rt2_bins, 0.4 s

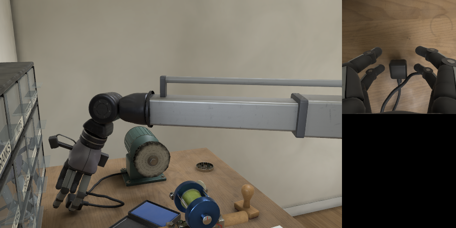R 536 1006 51, 11 45 -89, 99 -5 9, 58, tips 18 -37 147, 18 37 146, -18 37 146, -18 -37 146. Camera -179 974 431, 92 -31 -25, -32 -95 0

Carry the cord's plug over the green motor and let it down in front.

0 128 128 123 115 131 128 140 128 129 128 128 127 128 128 127 128 128 128 128
